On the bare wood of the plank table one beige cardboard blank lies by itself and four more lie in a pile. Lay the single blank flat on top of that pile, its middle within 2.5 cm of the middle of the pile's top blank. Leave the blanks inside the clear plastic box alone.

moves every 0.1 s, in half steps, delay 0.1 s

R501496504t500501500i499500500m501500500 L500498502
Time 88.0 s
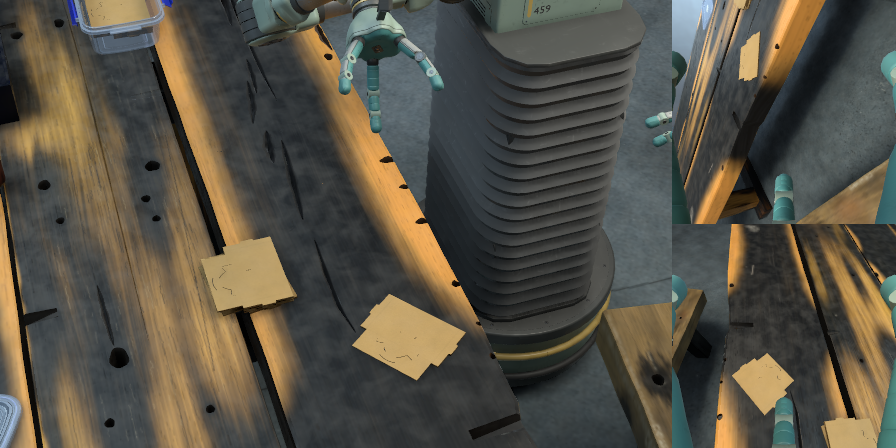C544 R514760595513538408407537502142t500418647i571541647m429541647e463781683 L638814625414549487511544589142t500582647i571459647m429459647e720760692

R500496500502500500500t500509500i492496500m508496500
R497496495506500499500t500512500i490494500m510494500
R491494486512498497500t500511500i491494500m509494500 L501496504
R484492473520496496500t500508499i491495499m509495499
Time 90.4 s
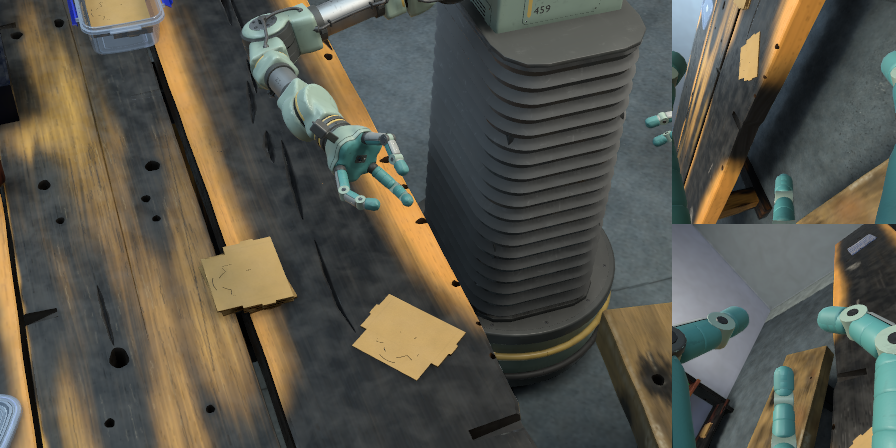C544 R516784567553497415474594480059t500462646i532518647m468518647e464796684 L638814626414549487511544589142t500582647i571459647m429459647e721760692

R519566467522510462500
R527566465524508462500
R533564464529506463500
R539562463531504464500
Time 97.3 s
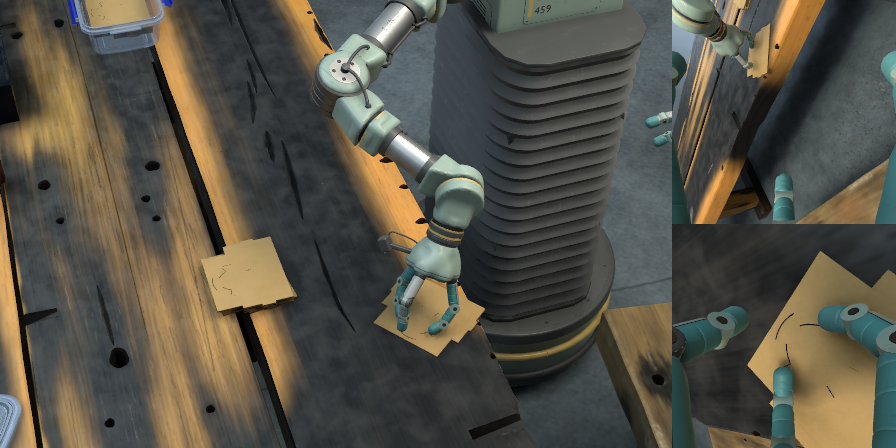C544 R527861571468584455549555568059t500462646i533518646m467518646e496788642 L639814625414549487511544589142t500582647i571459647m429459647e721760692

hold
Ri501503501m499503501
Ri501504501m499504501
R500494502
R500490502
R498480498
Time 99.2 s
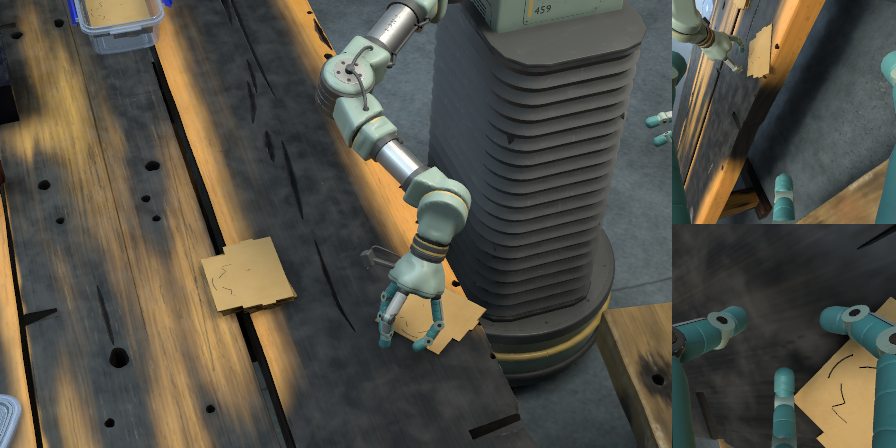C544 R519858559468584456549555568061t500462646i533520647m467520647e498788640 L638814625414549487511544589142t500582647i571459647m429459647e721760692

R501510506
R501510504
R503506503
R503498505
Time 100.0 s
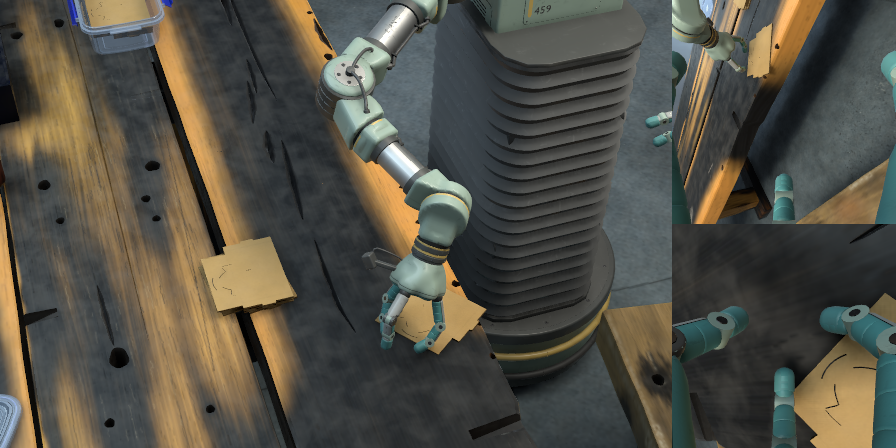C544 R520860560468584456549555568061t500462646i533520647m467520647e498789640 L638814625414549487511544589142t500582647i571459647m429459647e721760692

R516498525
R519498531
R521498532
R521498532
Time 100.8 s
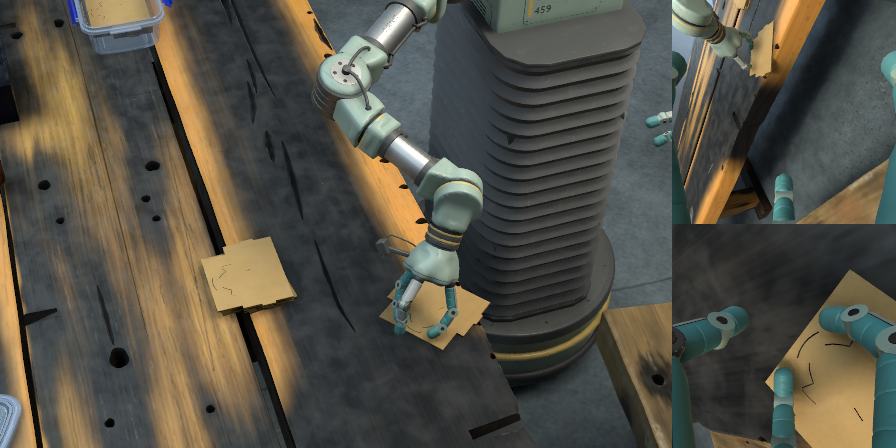C544 R526861569468584456549555568060t500462646i532519647m467519647e497789641 L639814625414549487511544589142t500582647i571459647m429459647e721760692

R507498511
Ri501501500m500501500
hold
Rm499502501
Ri501501501
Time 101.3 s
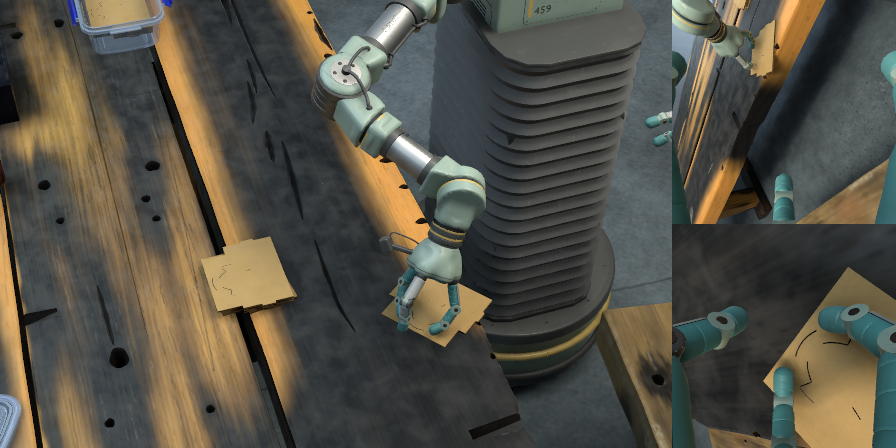C544 R527861570468584456549555568059t500462646i533518646m468518646e496789642 L638814625414549487511544589142t500582647i571459647m429459647e721760692

hold
R500496502
R500490502i500501500
R503478503
R510460506498502502500
R519448512497506505500t500504500i496498500m504497500
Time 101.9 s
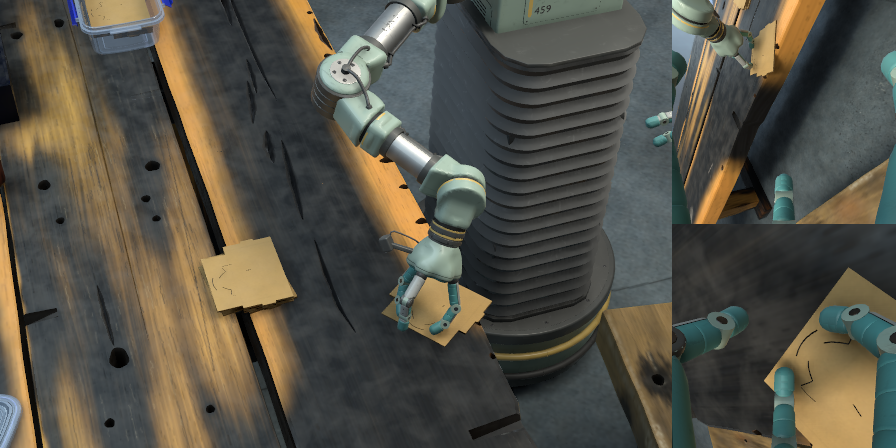C544 R527860570468584456549555568060t500462646i533519647m467519647e496788642 L638814625414549487511544589142t500582647i571459647m429459647e721760692

R544458523492514510500t500510500i491495500
R569478534487524515500t500506500i496497500m505497500
R589494542484528520500t500504500i496497500m505497500
R596498544483530524500t500503500i497498500m505497500
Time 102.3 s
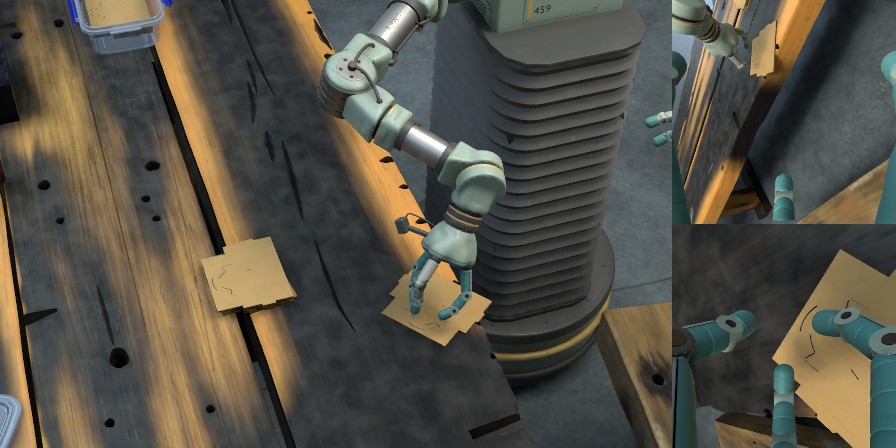C544 R534853574460580455551560562048t500469646i527516647m471517647e501786638 L638814626414549487511544589142t500582647i571459647m429459647e721760692

R596500546483530524500t500505499i493496498m506496498
R596500546481532525500t500502500i498499500m502499500
R594500545480532523500t500504499i494497498m507496498
R592502543480532523500t500499501i502501501m499501501
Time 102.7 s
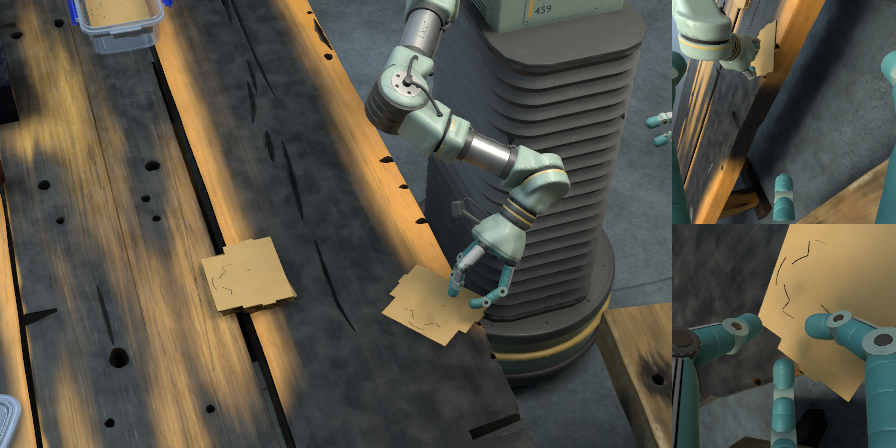C544 R550854581441568457551573545037t500473646i523513646m477513646e523787629 L639815625414549487511543589142t500582647i571459647m429459647e721760692

R582510539482530522500i502501501
R569520534482528520500
R544536523485524518500
R521548514489520513500
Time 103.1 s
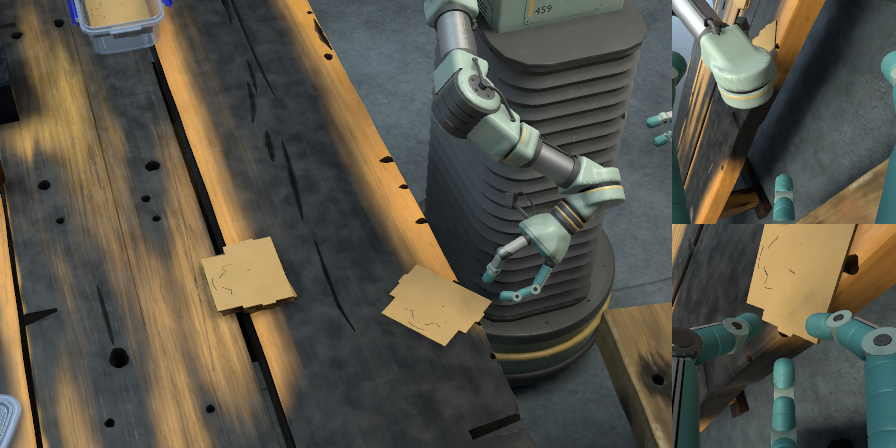C544 R565855588425554463547584528039t500473647i524514647m476514647e551786625 L639814626414549487511544589142t500582647i571459647m429459647e721760692

R503556505492518510500
R494554501492514510500
R485538495493510508500
R476520493
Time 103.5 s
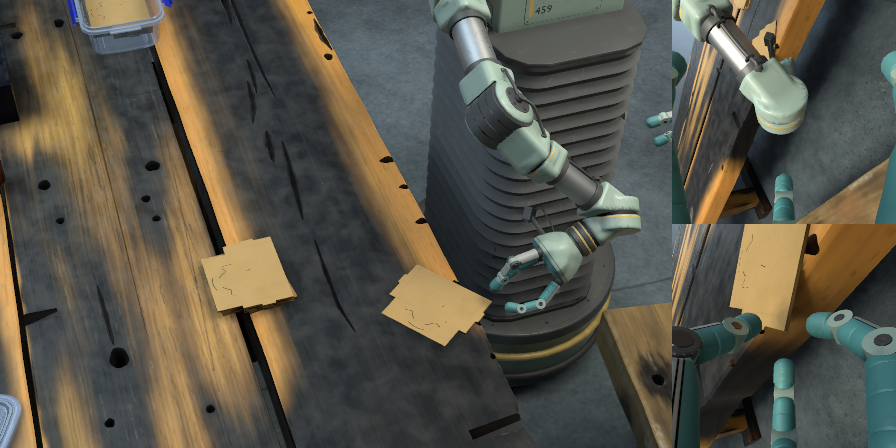C544 R568865589417546469542589517039t500472647i524514647m476514647e564795628 L639814626414549487511544589142t500582647i571459647m429459647e721760692

R469506490
R467500491t500501500i499500500m501499500
R472498492t500504499i494497498m506497498
R476496495t500502500i498499500m502499500
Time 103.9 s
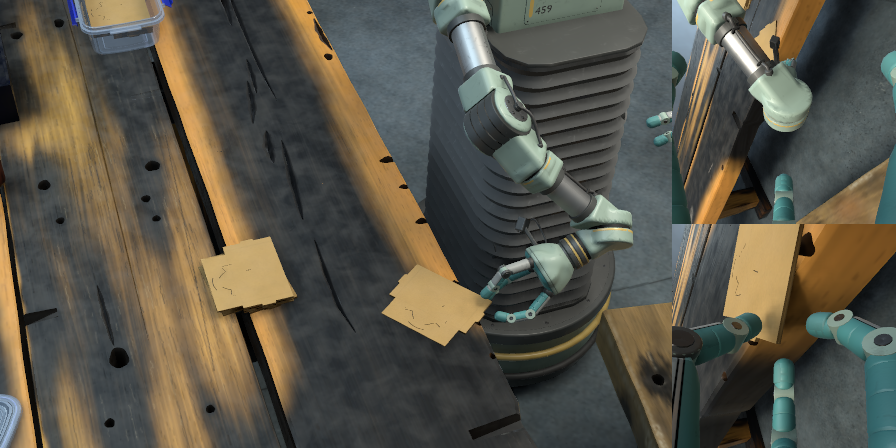C544 R563868587415544470541590514039t500473647i524514647m476514647e562799628 L639814626414549487511544589142t500582647i571459647m429459647e721760692

R485496497t500505499i494496498m506497498
Rt500500501i501500501m499500501
hold
Rt500498500
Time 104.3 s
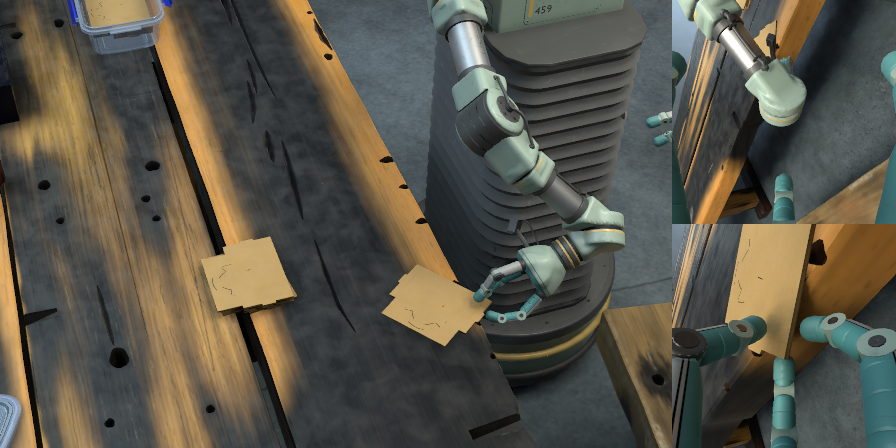C544 R560868586415544470541590515029t500477646i519511646m481511646e559798628 L639814626414549487511544589142t500582647i571459647m429459647e721760692

hold
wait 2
R497498503
hold
hold
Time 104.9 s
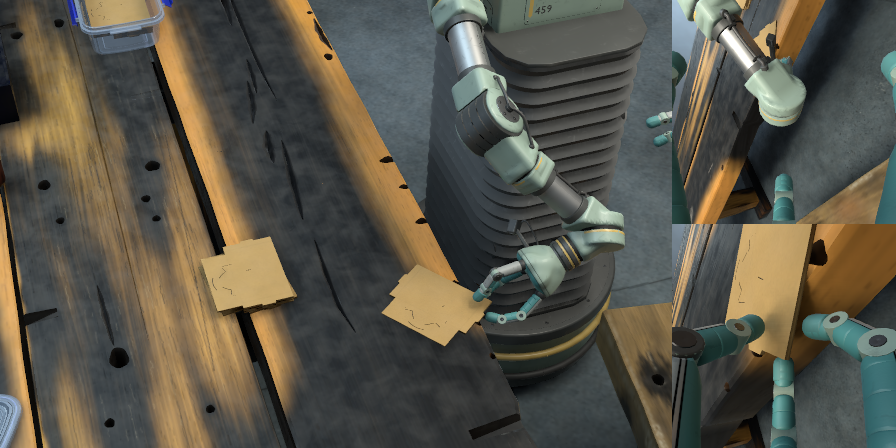C544 R560868586415544470541590515034t500475646i521512647m479512647e559798628 L639814626414549487511544589142t500582647i571459647m429459647e721760692

Rt500504500i495497500m505497500
hold
Rt500504501i495497500m505497500
Rt500504501i495497500m505497500
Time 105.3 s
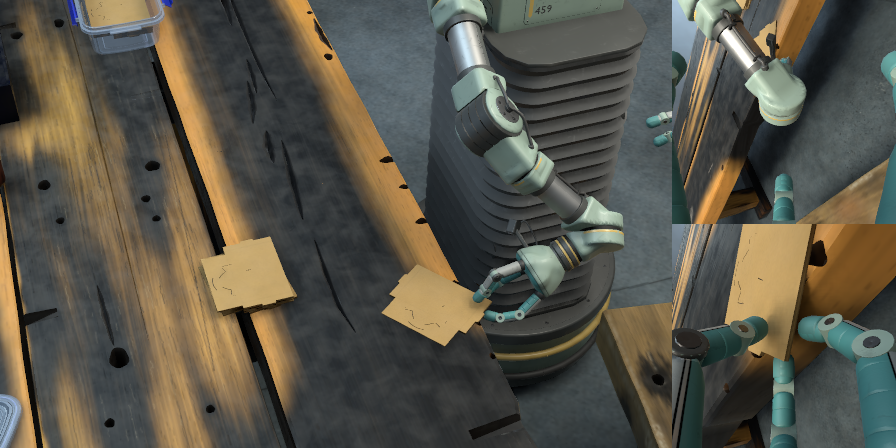C544 R560868586415544470541590515025t500478646i518510647m482510647e559798628 L639814626414549487511544589142t500582647i571459647m429459647e721760692

Rt500505500i495497500m505497500
Rt500506500i495497500m505497500
Rt500506500i495497500m505497500
Rt500506500i495497500m505497500
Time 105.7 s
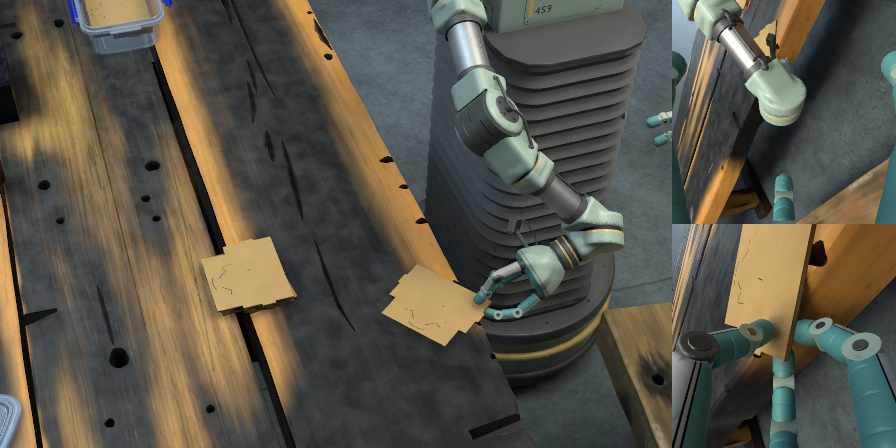C544 R560868586415544470541590515013t500484647i512507647m488507647e559798628 L639814626414549487511544589142t500582647i571459647m429459647e721760692

Rt500502499i495497499m506497499
Rt500500499i494497499m506497499
Ri493496499m507496499
Rt500505498i496497497m504497497
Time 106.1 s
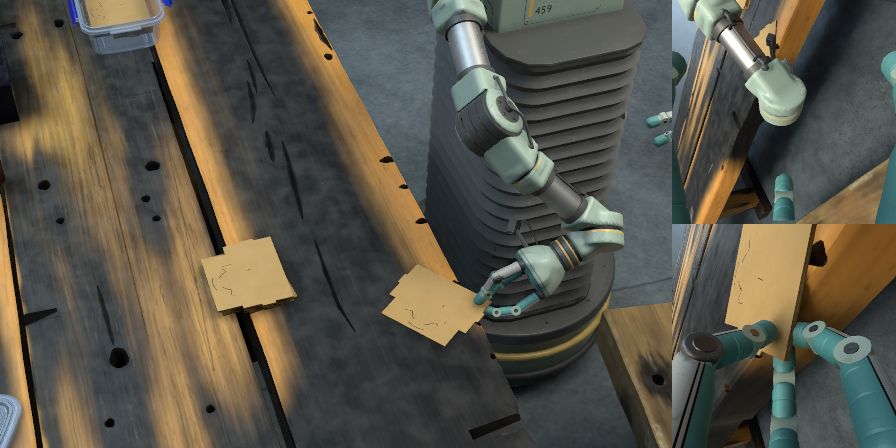C544 R560868586415544470541590515007t500485647i508505648m492505648e559798628 L639814626414549487511544589142t500582647i571459647m429459647e721760692

Rt500509497i493496495m507495495
Rt500512495i489494492m511494492
R497492503
R496486501
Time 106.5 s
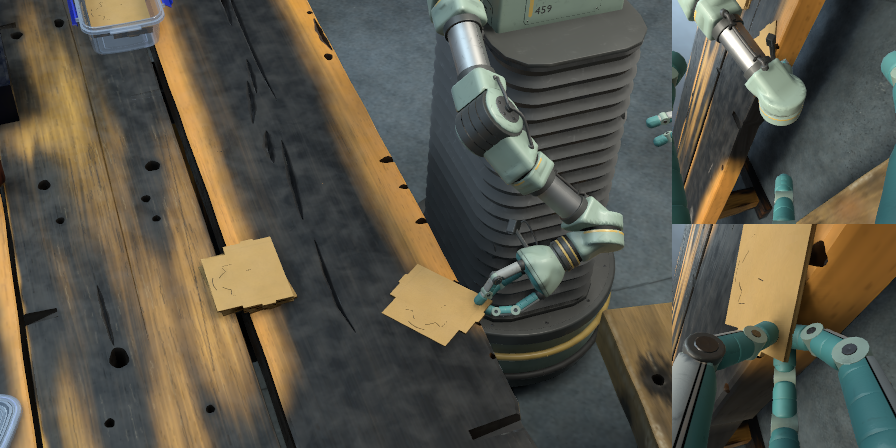C544 R560868586415544470541590514003t500487647i506504646m494504646e559798628 L639814626414549487511544589142t500582647i571459647m429459647e721760692

R492470502
R488452501
R484430500502500498500
R477414499
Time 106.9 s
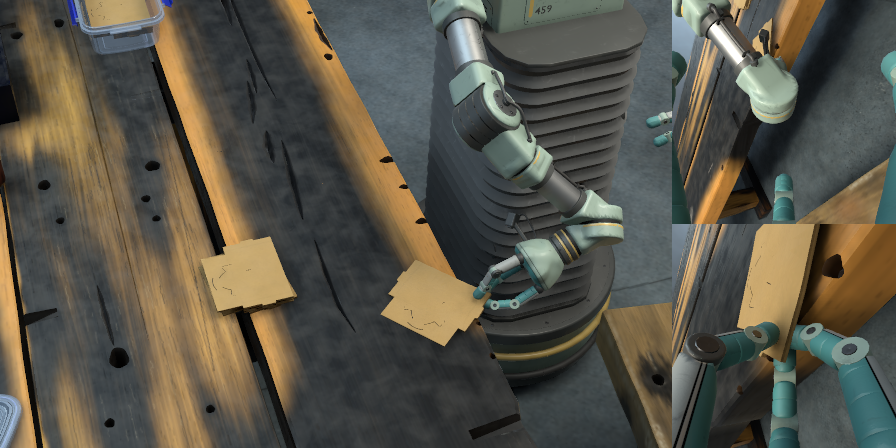C544 R558862586415544470541590515002t500487647i506504646m494504646e557794627 L639814625414549487511544589142t500582647i571459647m429459647e721760692

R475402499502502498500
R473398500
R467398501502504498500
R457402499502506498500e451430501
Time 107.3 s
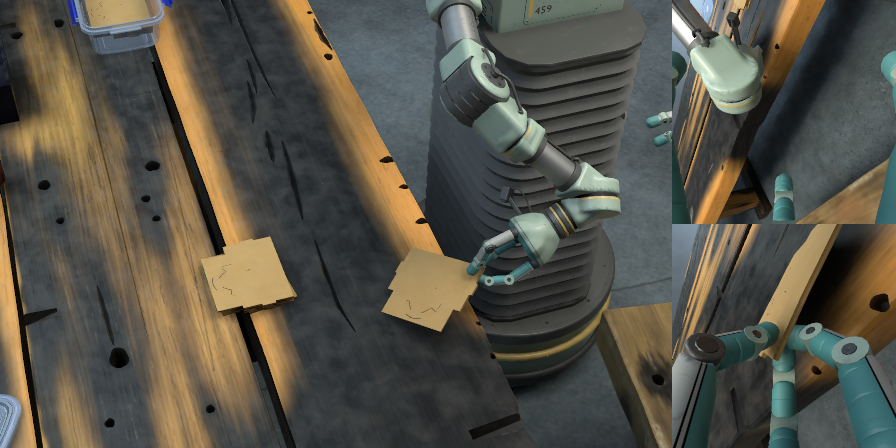C544 R554845586416545470543589515001t500487647i506503646m494503646e551779625 L639814626414549487511544589142t500582647i571459647m429459647e721760692

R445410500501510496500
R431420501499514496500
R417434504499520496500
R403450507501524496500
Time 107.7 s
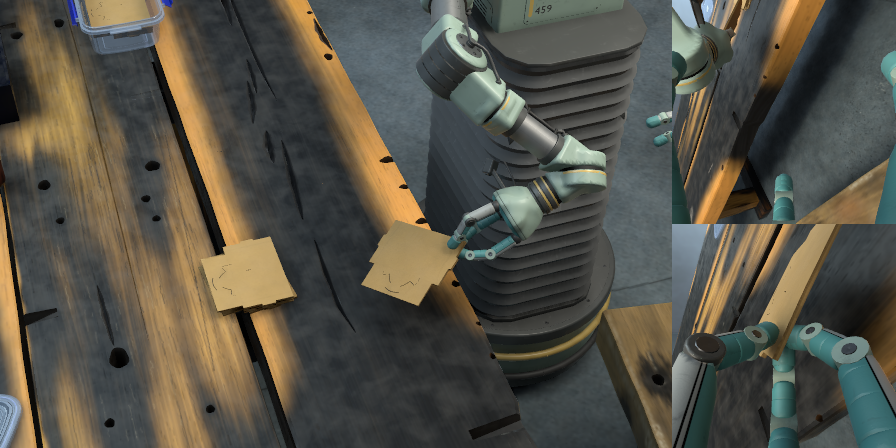C544 R544830586415548476546588512001t500487647i506503646m494503646e541766626 L639814626414549487511544589142t500582647i571459647m429459647e721760692

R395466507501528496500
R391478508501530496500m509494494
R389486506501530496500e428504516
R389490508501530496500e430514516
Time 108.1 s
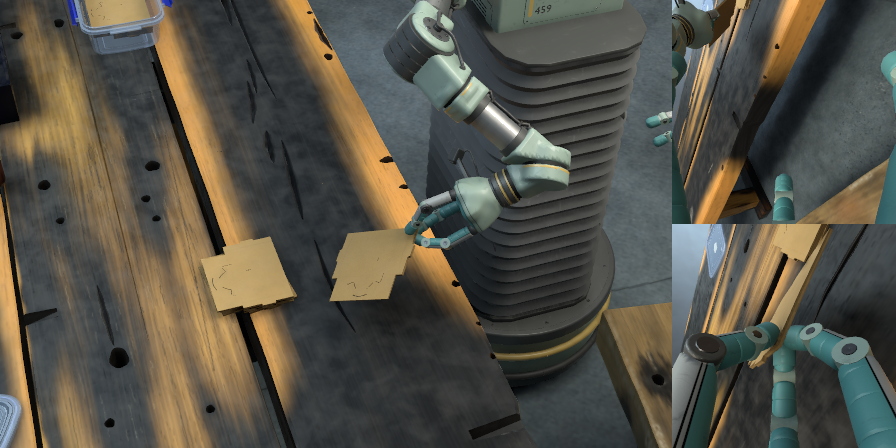C544 R525825587414550491550586505001t500488647i506504646m495504646e528760629 L639814626414549487511544589142t500582647i571459647m429459647e721760692

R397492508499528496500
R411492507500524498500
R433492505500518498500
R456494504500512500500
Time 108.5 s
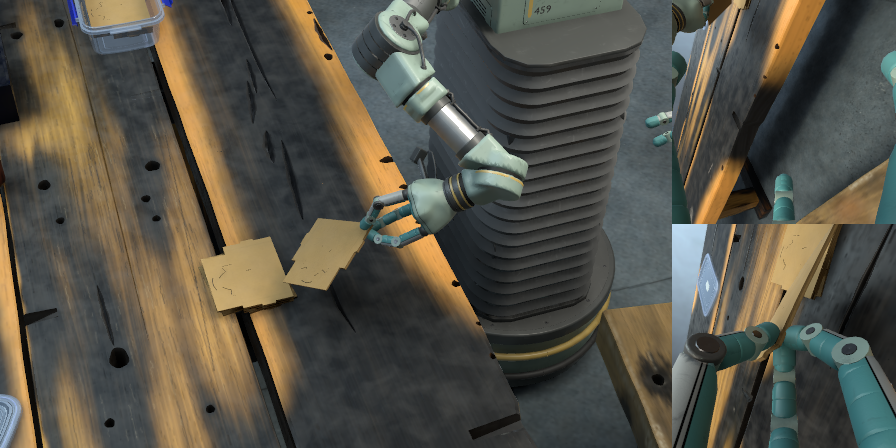C544 R508824589415552505552585497001t500488647i506504646m495504646e515761632 L638814625414549487511544589142t500582647i571459647m429459647e721760692

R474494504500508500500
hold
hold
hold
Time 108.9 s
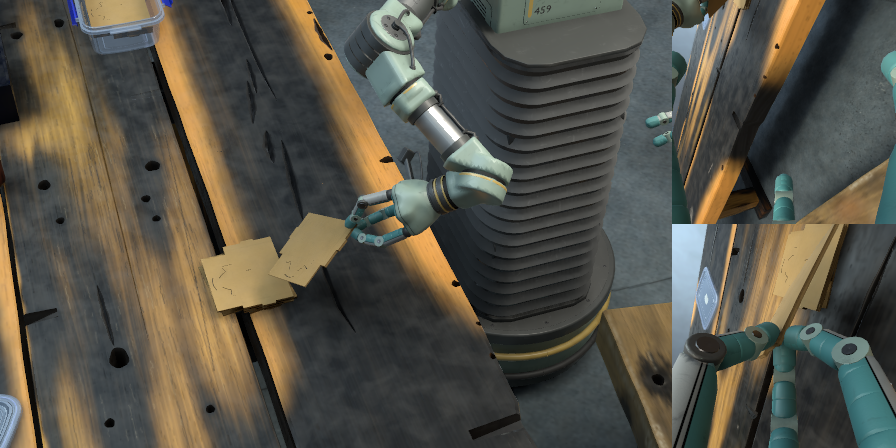C544 R503824589416553509552585494001t500488647i506504646m495504646e512762634 L639814625414549487511544589142t500582647i571459647m429459647e721760692

R501496504
hold
R497496505
R489496507
R472494512500500498500
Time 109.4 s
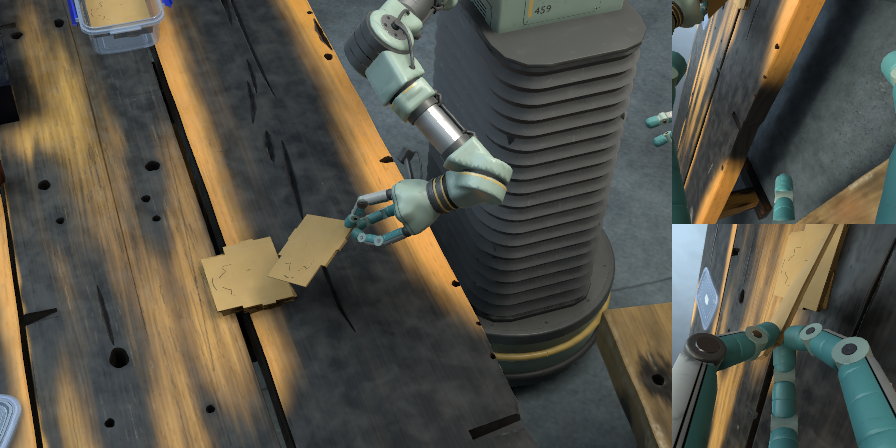C544 R503823590415553509552585494001t500488647i506504646m495504646e512761634 L639814625414549487511544589142t500582647i571459647m429459647e721760692

R453492519
R431492523500498498500
R412490530500498498500
R401490534
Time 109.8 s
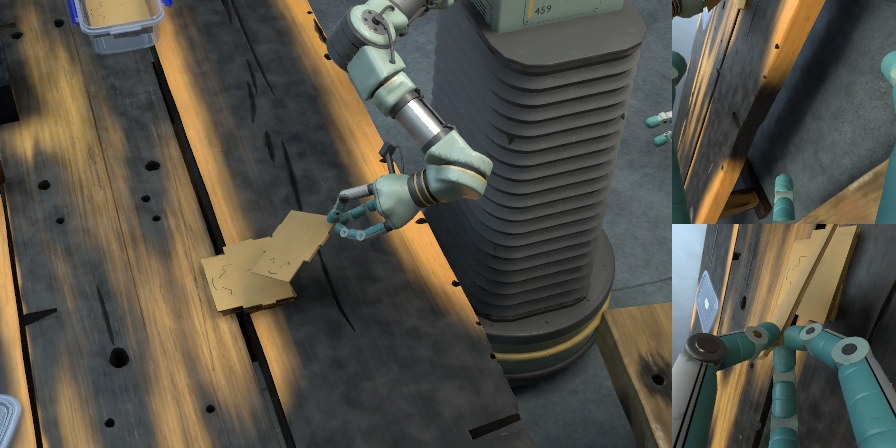C544 R494823593416554509553584495001t500488647i506504646m495504646e505761637 L639814625414549487511544589142t500582647i571459647m429459647e721760692

R397490535500500498500
R401496534500500498500
R408504531500498498500e426540555
R428522526500498498500e446540543
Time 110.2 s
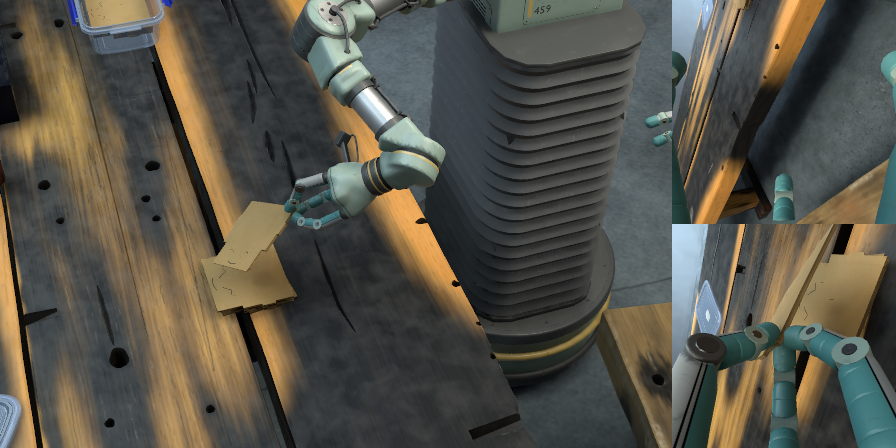C544 R475822598417555508555583495001t500488647i506504646m495504646e489764647 L638814625414549487511544589142t500582647i571459647m429459647e721760692

R453540519e472542521
R482554510e498532498
R505560505498500502500
R521560502499500504500
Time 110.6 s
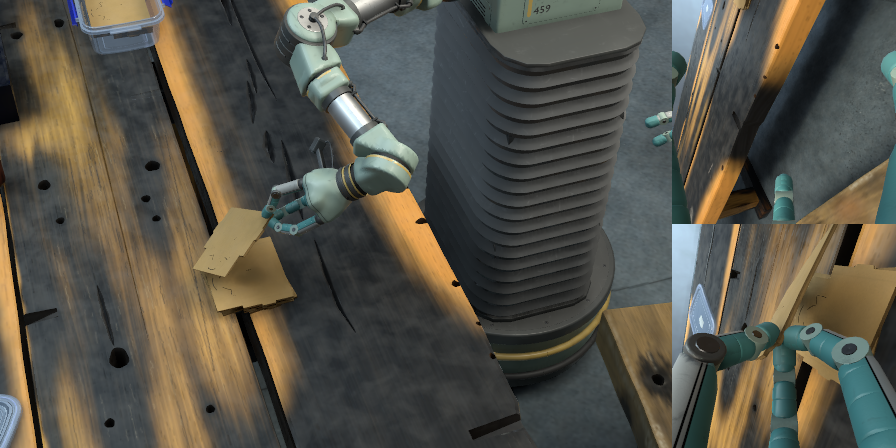C544 R467830601417556508555583495001t500488647i506504646m495504646e482771653 L638814625414549487511544589142t500582647i571459647m429459647e721760692

R531560501499500506500
R535558500502500508500
R533558501500500508500
R529558502500500508500
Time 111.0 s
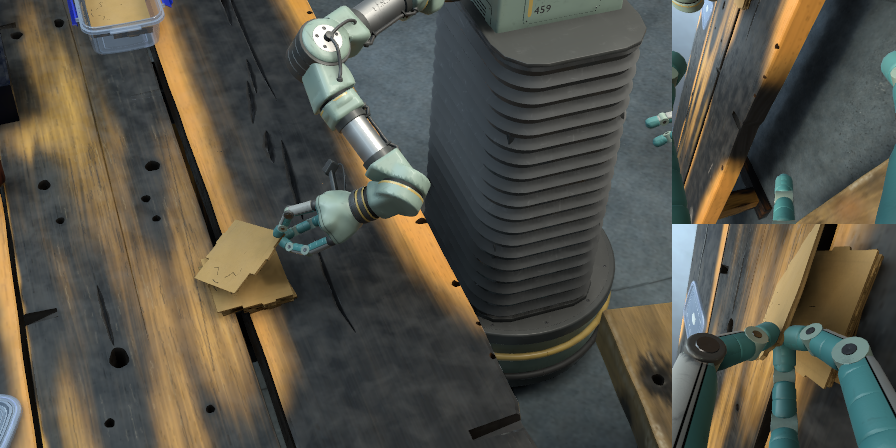C544 R472841601415552508552585495001t500488647i506504646m495504646e487775648 L638814625414549487511544589142t500582647i571459647m429459647e721760692

R525556503500500508500
R523554501499500506500
R519552502501500506500
R515546501501500506500
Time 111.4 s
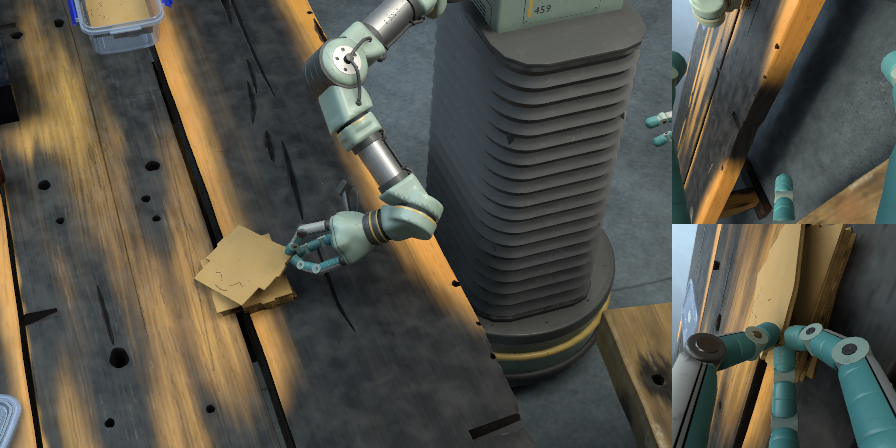C544 R477852600413548508547588495001t500488646i506504646m494504646e494781643 L638814625414549487511544589142t500582647i571459647m429459647e721760692

R509534502
R507522503e513524495
R503508503498500500500e507518496
Re504510499
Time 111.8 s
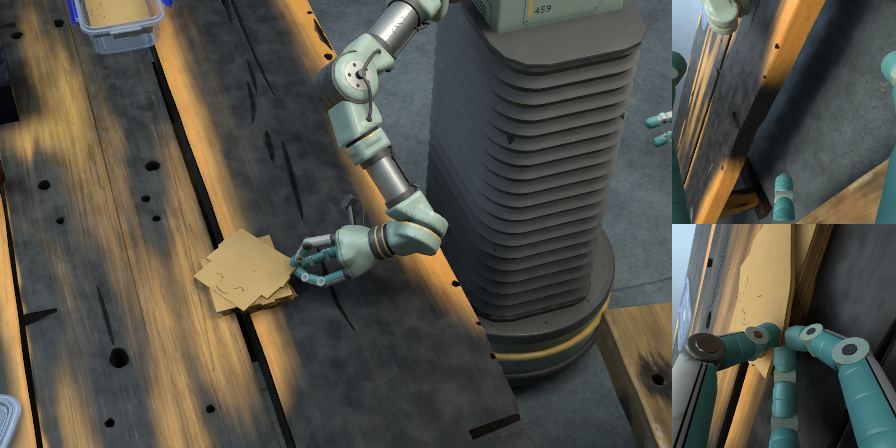C544 R478859600411546509545589496001t500488646i506505646m494504646e498786640 L639814625414549487511544589142t500582647i571459647m429459647e720760692

hold
hold
hold
hold
R502496502
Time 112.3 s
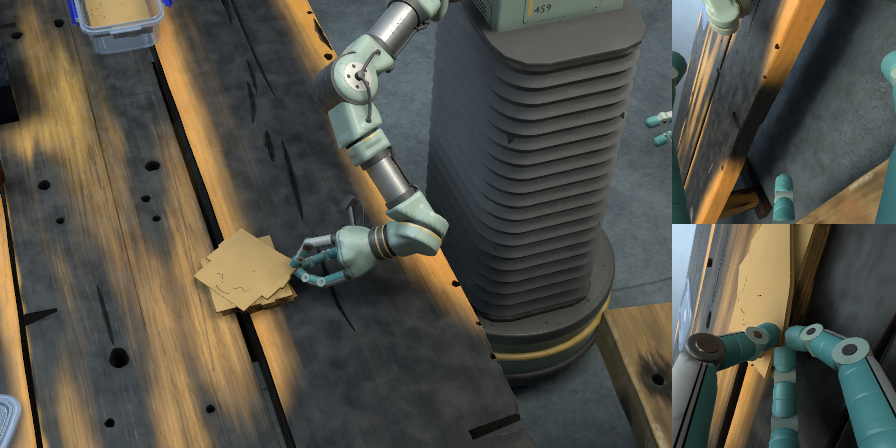C544 R478859600411545508545589495001t500488646i506505646m494504646e498787640 L639814625414549487511544589142t500582647i571459647m429459647e721760692

hold
R504494501
hold
hold
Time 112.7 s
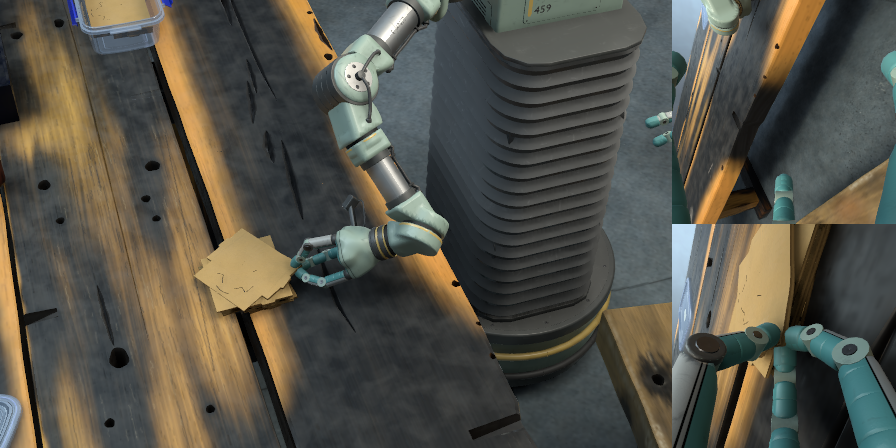C544 R478859600411545508545589495001t500488646i506505646m494504646e498787640 L638814625414549487511544589142t500582647i571459647m429459647e721760692

hold
R497488503499500486500i491494494
R493480504497500470500t500506497i495496496m505496496
R491478504497500460500t500495499i506502499m493503499
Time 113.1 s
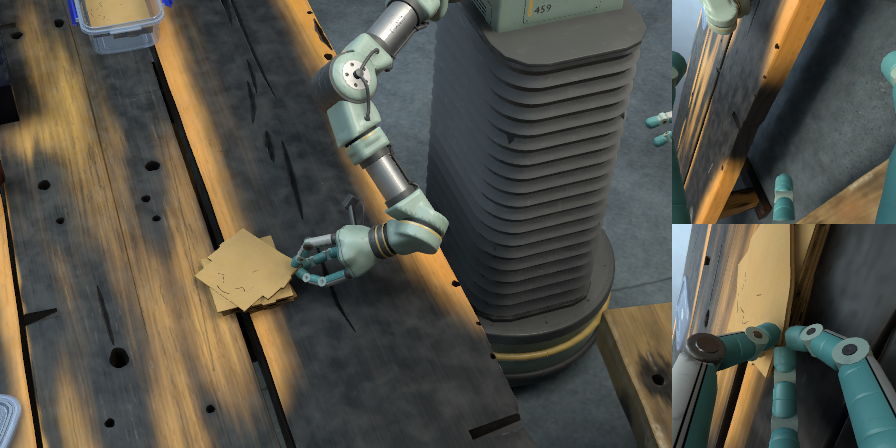C544 R478858600413549508549587495002t500488646i506505646m494505646e498786640 L639815625414549487511543589142t500582647i571459647m429459647e721760692

R493482506496500456500t500497500i506502500m494502500
R497488503496500456500t500488501i514506501m485506501
R498488502496500456500t500494501i509504501m491504501
R502490502497500458500t500489501i512506501m488506501
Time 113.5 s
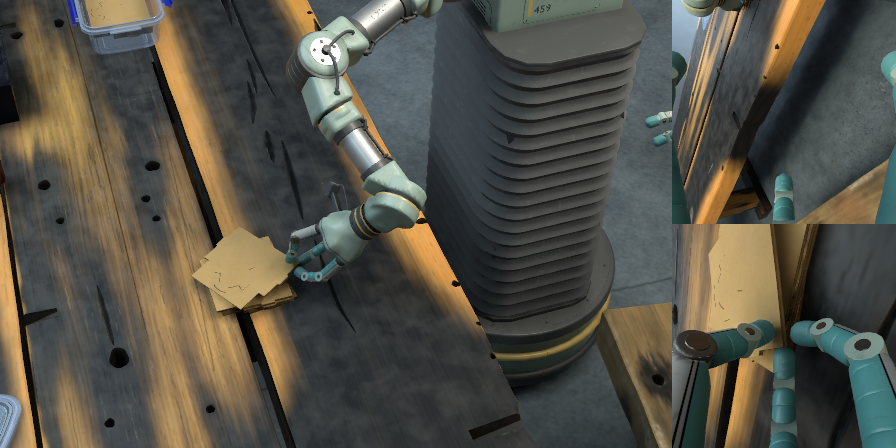C544 R477856600430571507570571493020t500481646i515509646m485509646e486782649 L638814626414549487511544589142t500582647i571459647m429459647e721760692

R505492503497500460500t500485500i515508500m486508500
R515494501498500472500t500485500i513508500m487508500
R523492501
R536476498500498500500
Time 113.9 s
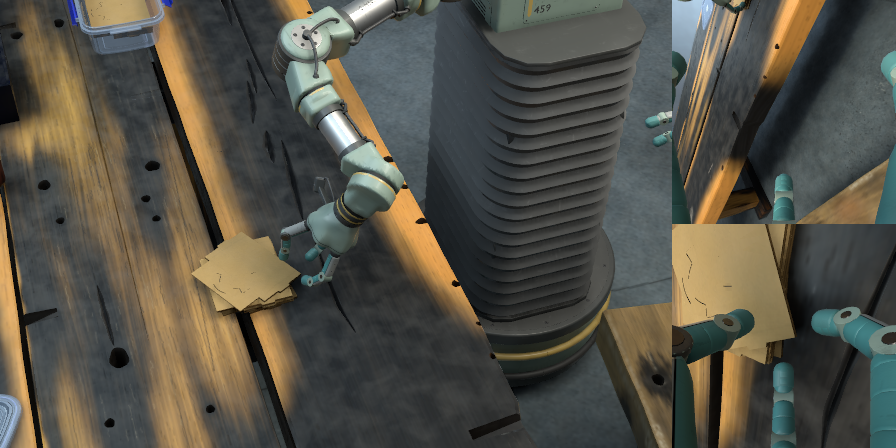C544 R479856600447584505584554492053t500465647i530517646m471517646e480780656 L638814626414549487511544589142t500582647i571459647m429459647e721760692

R543454499499500506500t500497500i504502500m496502500
R545428498500500510500t500489500i510506500m490506500
R539410502501500514500t500482500i517510500m484509500
R535404500502500516500t500476500i521512500m479512500
